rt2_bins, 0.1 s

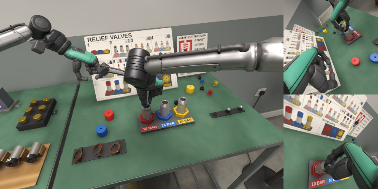R 508 138 100, 0 0 -100, 100 -1 0, 7, tips 15 33 124, 24 54 125, 7 57 125, -10 42 59, -21 41 53. L 521 361 152, 0 0 -100, -51 86 0, 13, tips 17 -27 107, 17 -67 108, 6 -43 74, -10 -41 66, -22 -40 59. Base. Head 18 30. Camera 154 28 431, 74 26 -62, 30 -95 -5

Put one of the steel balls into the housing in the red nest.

0 128 128 129 128 128 128 241 128 126 128 128 129 128 128 130 128 128 128 128 128 127 129 128 128 128 128 128 128 220 128 128 128 128 128 128 128 128 128 128 128 128 128 128 128 128 128 128 128 128
